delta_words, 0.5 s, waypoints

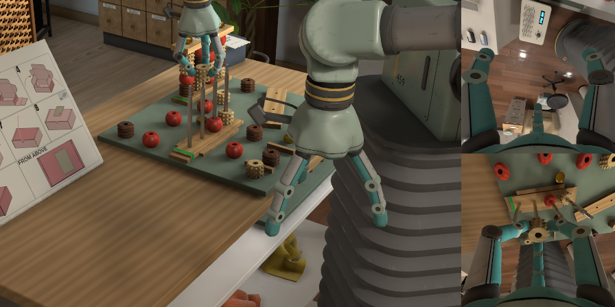R -41 619 1536, 9 100 4, 92 -10 37, 33, tips 0 -25 146, 21 12 146, -22 12 146. L 132 516 818, 0 100 0, -19 0 98, 142, tips 0 82 147, 71 -41 147, -71 -41 147. Base. Camera 826, 2 48 88, 100 -3 0

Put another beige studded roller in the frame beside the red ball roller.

R down 62 away 2 tipaway 0 close 15t500513495i484490492m516491492 L right 0 tipaway 0 B500500500
